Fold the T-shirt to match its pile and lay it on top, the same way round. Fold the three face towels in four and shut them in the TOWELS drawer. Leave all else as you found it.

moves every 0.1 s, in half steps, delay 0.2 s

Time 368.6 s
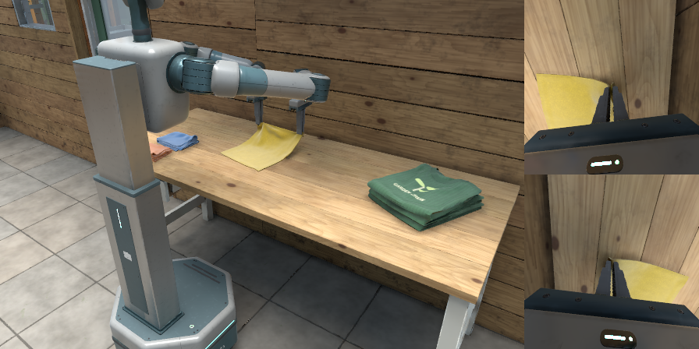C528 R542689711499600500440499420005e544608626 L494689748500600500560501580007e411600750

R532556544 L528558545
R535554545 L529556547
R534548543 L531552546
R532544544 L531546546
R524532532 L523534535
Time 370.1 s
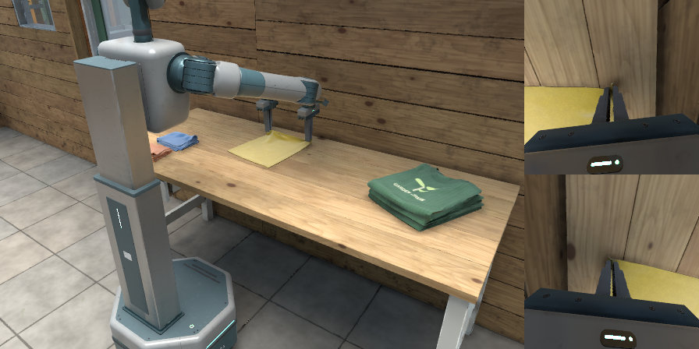C528 R552700723503600504439505421005e538613638 L504702761503600504561495579007e422609739

R471434470515506488500 L473448476515506488500
R467440465513506489500 L471454472513506489500
R461446461513504489500 L469458471513506489500
R456450458513504489500 L464464468511504490500
R453456455513504489500 L460466465511504488500
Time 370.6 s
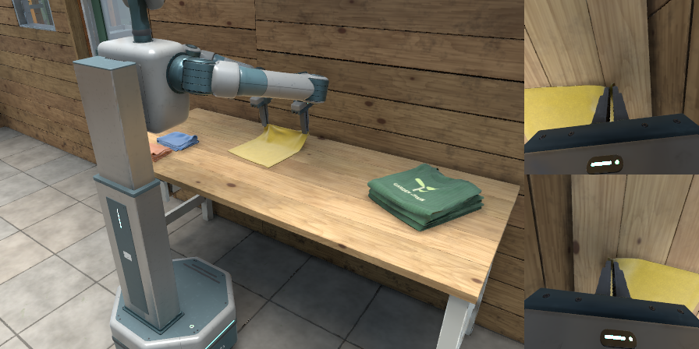C528 R547688718512598513437518425005e545608624 L500692756512598514564482575007e410600750

R452462453513506489500 L460472463511504488500
R451468449511506490500 L460474463511506490500e466472524
R449474450511506490500e512494456 L459480461511506490500e470478517
R448478448511504490500 L459482461511504490500
R448480448511504490500 L459484461511504490500
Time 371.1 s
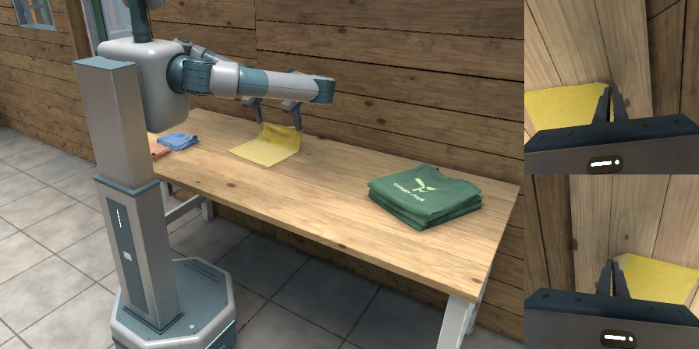C528 R538682709520596521436529429005e548606613 L493687749520596522564471571007e402594756

R446486447509504490500 L457490460511504490500
R446492447509504490500 L458494459511504490500
R446498447509504490500 L459498461511504490500
R446504447511504490500 L459502461511504490500
R448508448511504490500 L459506461509504490500
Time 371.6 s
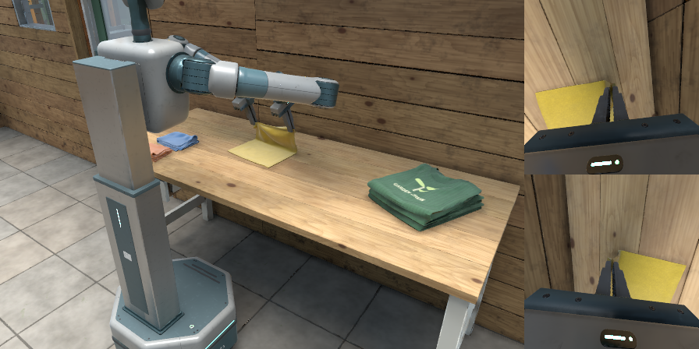C528 R528679699527592528436539433005e550607605 L485685741527592528564461566007e396593759

R448514448511506488500 L459510461509504490500
R449518450509506489500 L459512461511504490500e487520505
R449522450511506488500e492534494 L462516463513506489500e492524501
R452524453511504488500 L462518464513506489500e490530501
R455530454511504488500 L465524466512504487500e491538499
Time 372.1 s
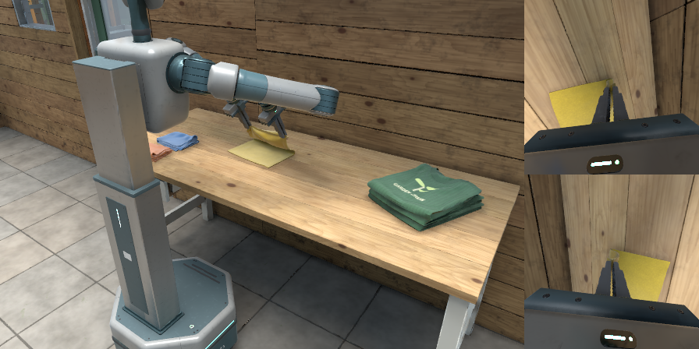C528 R518682689535588534438548439005e549613601 L478687734535587534562451561007e393597760

R457536456511504488500 L465528468511504488500
R458544459511506488500 L467532471512504487500
R462548464512506485500 L470538474512504487500
R468554469512506485500 L475542477514506487500
R474558473514506485500 L478544478514506485500
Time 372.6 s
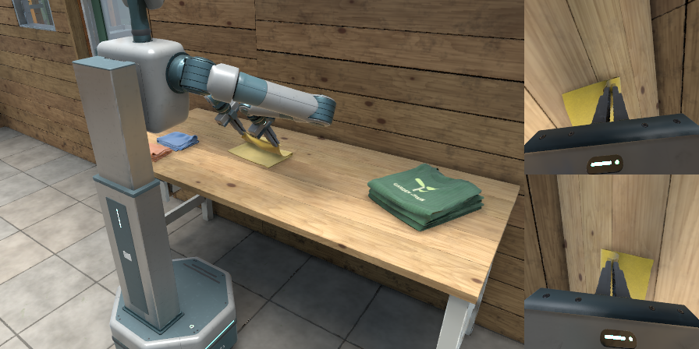C528 R510690680543581539440558445005e545623600 L472693728543581539560442555007e391605760

R479562477514506485500 L483546482514506485500
R483562482514506485500 L487546488512506485500
R490546489 L492536494509504489500
L492522496506502494500
R497510497
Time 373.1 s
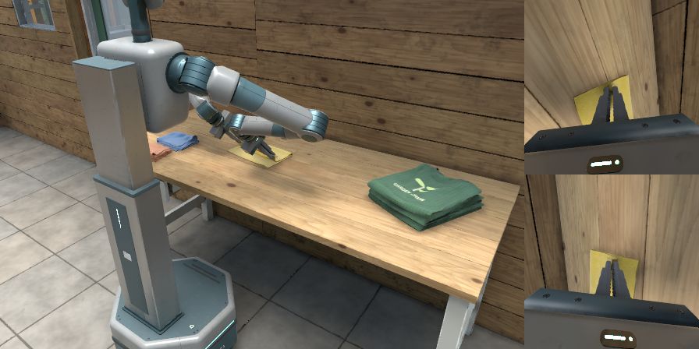C528 R507702676552573544444568453005e539636599 L469702724552573544556432547007e389617757

hold
L498498501
hold
R497498499499502498505 L498498501500500500496
L498496501500500500497
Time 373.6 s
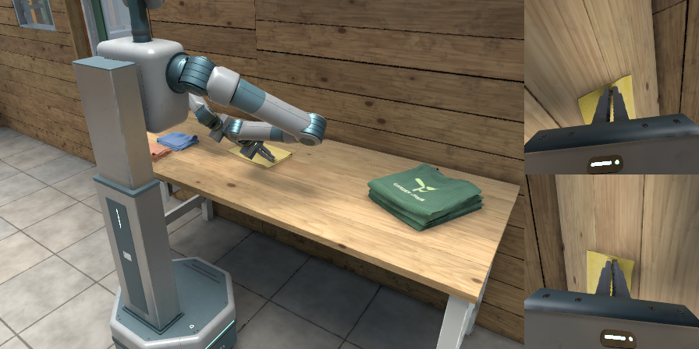C528 R506703676553572545445569453005e539637598 L469703724553572544555431546007e389619757

L500496500502500499507
hold
R497496499502500499505 L499496498502500499506
L499494498e503492503
R497496497502500499505 L497494499500500500507e505490502
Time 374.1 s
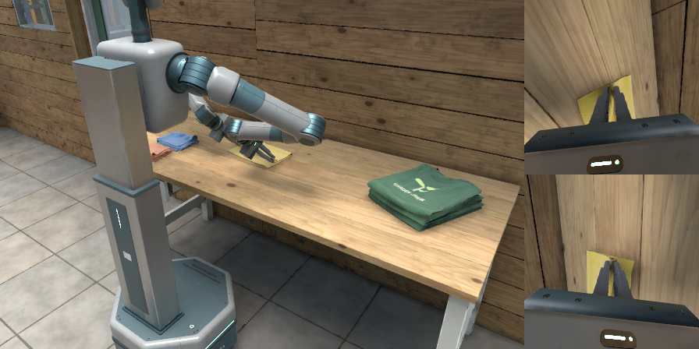C528 R506703676553572544445569454015e538638599 L469703724553572545555430546019e389619757

Re503494508 L500494500
R497496499499500498500
L499496498
L497496499
R497498499
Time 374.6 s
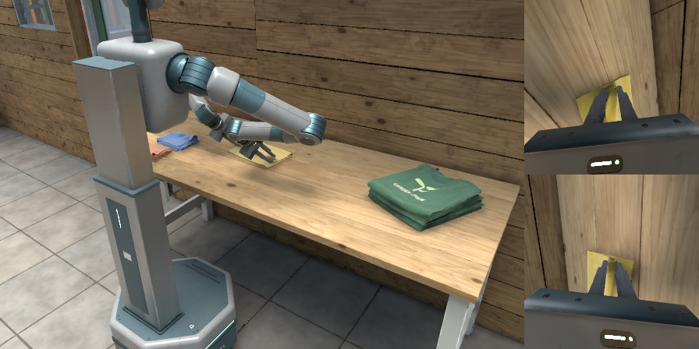C528 R506703676554572545445570454020e539637600 L469703724553572545555430546026e390618757

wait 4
L498500501
R500498500 L499500503
hold
hold
hold
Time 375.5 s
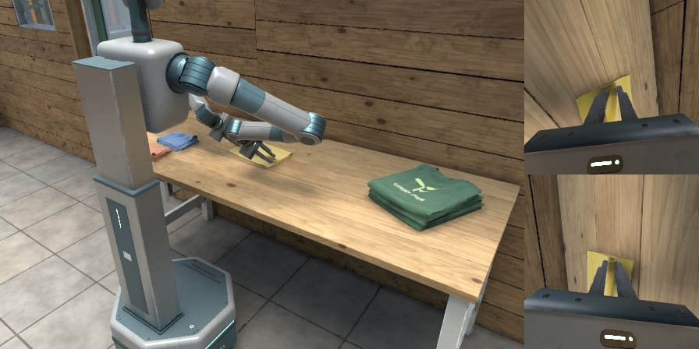C528 R506703676554572544445570454020e539637600 L469702724553572545555430546026e390617757

R495502498491498510500 L494500494491498510500
R491504493484496520500 L487502488481496519500
R487504488476496529500 L483502482476494527500
R484504484473496533503 L480502479473494531500
R481502481471496533500 L477504476471496531500
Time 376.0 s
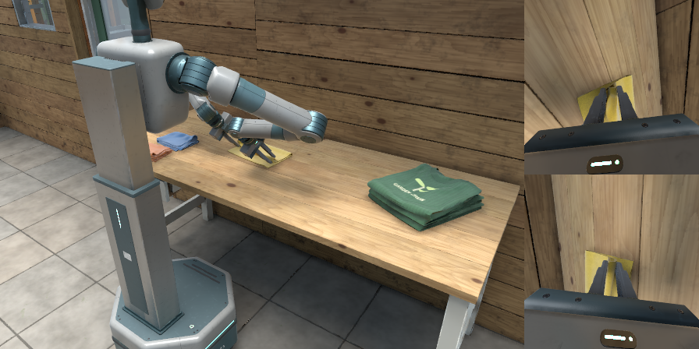C528 R506704675547578540441562449020e540634599 L468703723547579540560438551026e390615758

R478502480471496533500 L474504473471498531500
R476502479472498535500 L469504473471498531500e510460505
R474502475471498533500 L468504469471498531500
R474500473474500530500 L464502464473500531500
R471498472478500527500 L462502463476500527500
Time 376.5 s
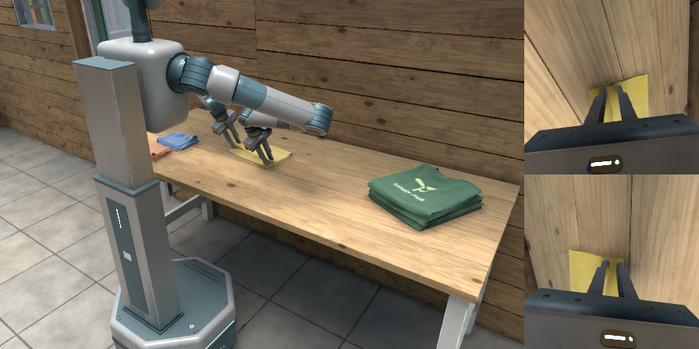C528 R502705671527593524431536438023e544626598 L463704718527593524569464562026e392607759

R469496473484500520500 L458500459481500519500
R469496473489500512500 L458498459488500513503
R469496471493500509500 L456498458492500507500
R468494469494500506503 L457494460496500506505
R474484467494500506500 L458486466496500506500
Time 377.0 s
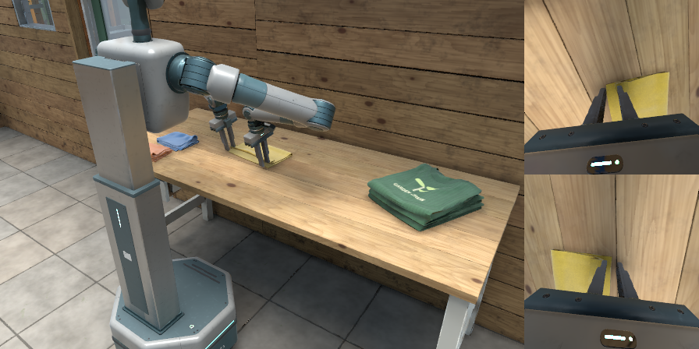C528 R497705666514598513427519434023e545624597 L456705711514598513573481566029e392605759

R479472465494500506500e508480493 L464474475494500506503
R488460466494500506500 L469462483492500507500
R493454467494500506503 L473454488494500506500
R496452470 L475450494494500506500e493460509
R498450471495500504500 L477448495496500506504e494456508
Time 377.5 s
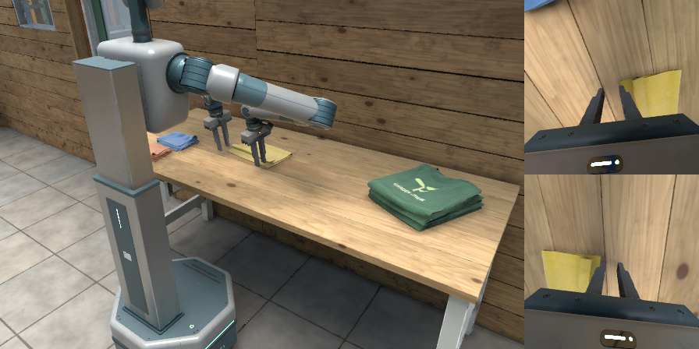C528 R493699659510599509426514434029e547620595 L449700706510599509573486567035e391603761

R501450472495500504500 L480448498496500506500
R500450475495500504500 L482450498
R500464481 L485464501497500503500
hold
R498492494498500501500
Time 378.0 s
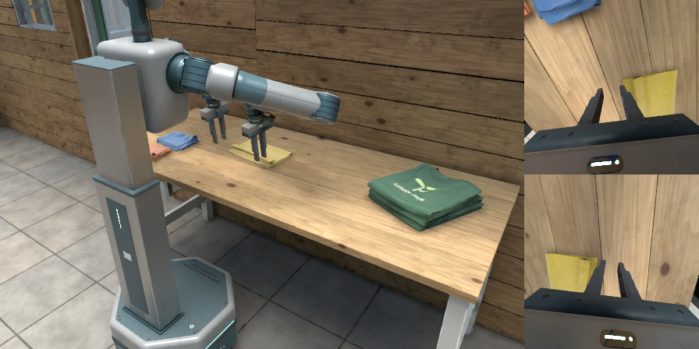C528 R494690654507600507426510433029e549614591 L445690705507600506574491567039e389595762

hold
hold
hold
R507498519 L515500507
R515500537500498500500 L533500516500498500497
R523502553 L548502523
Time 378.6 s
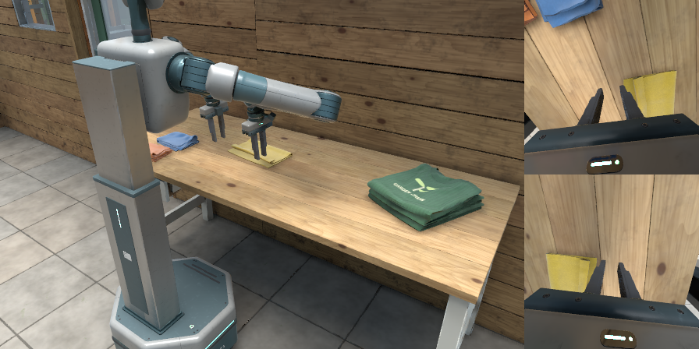C528 R494690653507600506426509433029e549613590 L445689705507600505574491567039e389595763

R527504560501496502500 L556504527500496500500
R528504562 L557506529
R527504560498496501500 L556506527500496500496
R527506558498496501500 L554508528
R525508561 L555508530500496500500
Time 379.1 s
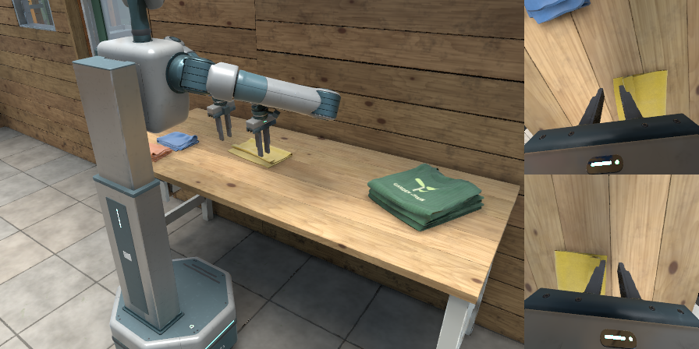C528 R499690664506600506427508432029e549613596 L455690710506600505573492568032e393595761

R527510560500496500500 L553512530500496500500
R527512560500496500500 L553512530500496500500
R529514558 L549516532
R528518556500498500500 L549520532498498501497e530510483
R527522554 L547524532e526512484
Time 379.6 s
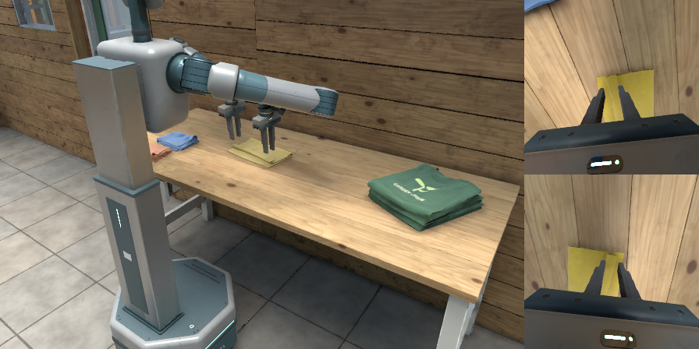C528 R505693676505600504429506430029e548614604 L466693716505600505571493570032e398596758

R528528552 L545528533e529520481
R525534548501500502500 L542532530500500500500
R523540541 L536538525500500500500
R512548528 L522548516500500500500
R503552514500500500500e489522518 L508554504
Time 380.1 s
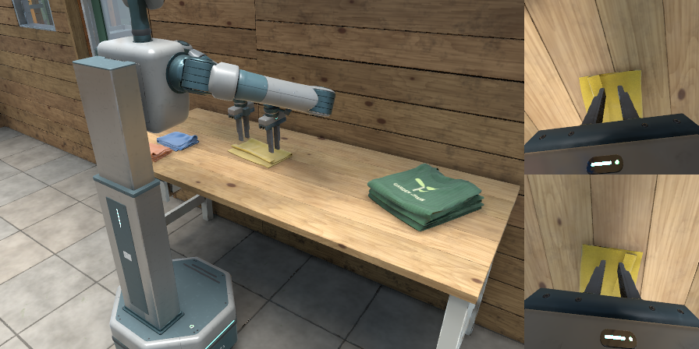C528 R511698686504600504429505430029e546616610 L476698723504600504571494571029e403600755

R497540503 L497542499
R496522499
hold
hold
hold
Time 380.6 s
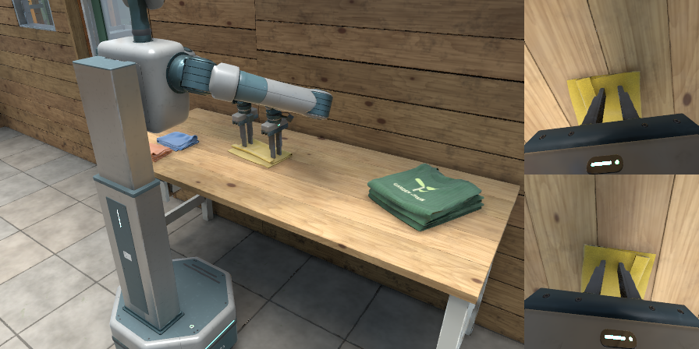C528 R512706689503600504429505429029e545619612 L478707724503600504571495570029e404605753

R491498493 L492498494
R485498486 L485498488
R478500480 L479498482
R476500479 L476500481
R475498477 L476500479
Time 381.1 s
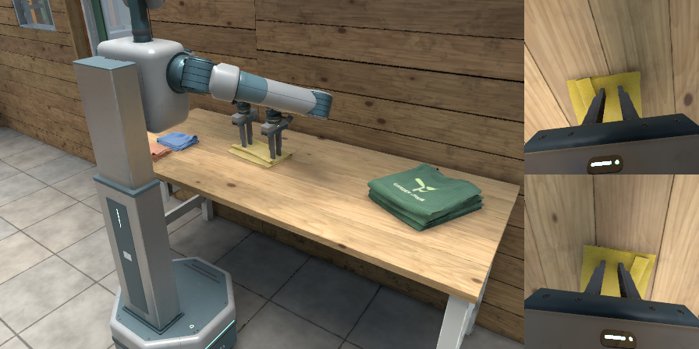C528 R511707688503600504429505430029e545619611 L477707723504600504571495570029e403605754

R475498477499500498500 L476500479
R475498477 L478498478498500501500
R477500476 L476498479
R475498477 L476498479e495496504
R476498479 L475498477
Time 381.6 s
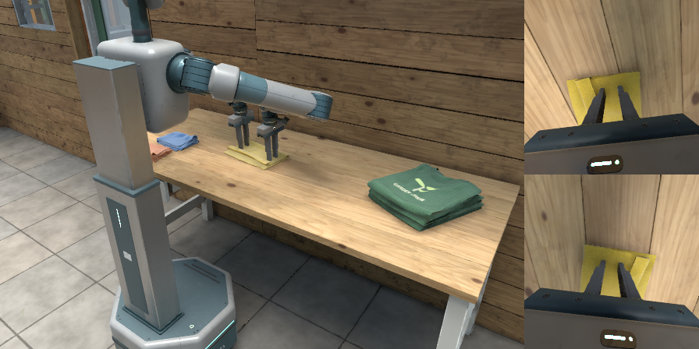C528 R506707683504600504429506429029e545620609 L473707719504600504571495570029e402606755

R476496479 L476496479
R478496480 L478496478
R484496484 L482496485
hold
R494498496
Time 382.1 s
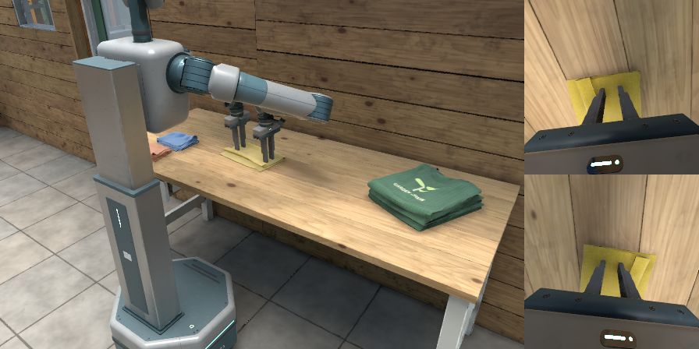C528 R502707679504600504429506430029e545621608 L468706714504600504571495570029e401605755

hold
hold
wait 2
R497498499496500506500 L497500499495500504500
R497502499488500513500 L497502499488500513500
R498502501480500522500 L497504499481500519500
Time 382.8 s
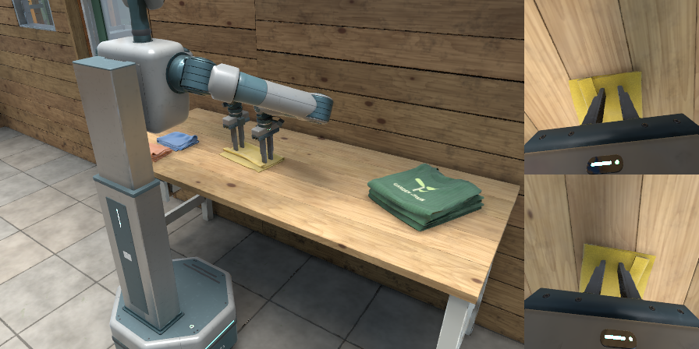C528 R501707678504600503429505429029e545621607 L467706714503600503571496571029e401605755

R498500501477500525500 L498502501476500523500
R498498501480500522500 L498500501479500520500
R496500499 L497500499
hold
R496502499498500501508 L497504497498500501508
